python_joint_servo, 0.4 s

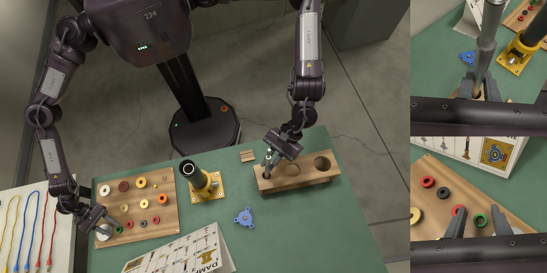R joints 56 52 -103 40 -1 41 -109, 617 -444 773, 57 47 -67, 64 -77 0, 40. L joints 89 62 -111 87 -26 26 -115, 604 233 954, 36 -65 -67, -87 -49 0, 15. Torso joints 764. Base. Camera 816 132 1745, -44 -8 -89, 25 95 -21
right.servo_j([0.983, 0.899, -1.805, 0.702, -0.010, 0.711, -1.911])
right.gripper.move(0.040)
left.servo_j([1.556, 1.081, -1.934, 1.511, -0.450, 0.461, -2.008])
left.gripper.move(0.015)
torso.move(0.764)
base.move(0.000, 0.000, 0.000)

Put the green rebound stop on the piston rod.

right.servo_j([0.983, 0.903, -1.805, 0.707, -0.009, 0.710, -1.911])
left.servo_j([1.593, 1.101, -1.923, 1.539, -0.490, 0.459, -2.000])
left.gripper.move(0.000)
